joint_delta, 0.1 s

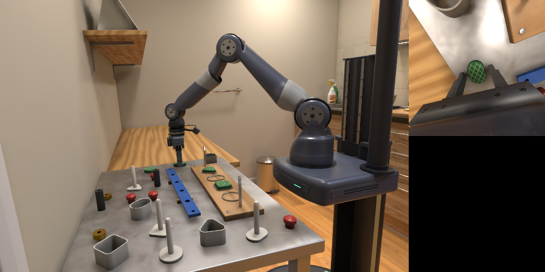R joints 37 54 73 0 54 -30, 480 -320 17, -1 0 -100, 13 99 0, 55. Torso joints 529. Base. Camera 644 725 342, -26 -95 -20, -96 27 -6

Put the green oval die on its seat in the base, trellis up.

R500500500500501500460 B500500500
